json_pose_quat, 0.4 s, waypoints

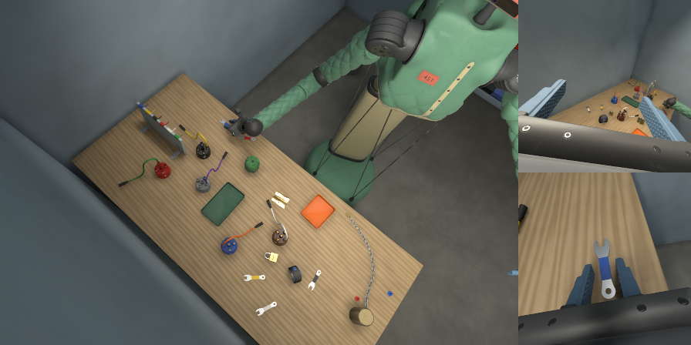R 285 -781 815, -25 -70 -67, -94 34 0, 33. L 842 264 1396, 28 -96 -7, -96 -27 -6, 110. Camera 1075 -486 2239, -38 -4 -93, -30 95 8
{"right": {"position": [0.285, -0.781, 0.815], "rotation": [0.334, 0.524, -0.748, 0.234], "gripper": 0.033}, "left": {"position": [0.842, 0.264, 1.396], "rotation": [0.392, 0.570, -0.458, 0.558], "gripper": 0.110}}

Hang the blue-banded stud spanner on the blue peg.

{"right": {"position": [0.284, -0.781, 0.813], "rotation": [0.335, 0.524, -0.747, 0.234], "gripper": 0.000}, "left": {"position": [0.842, 0.265, 1.396]}}
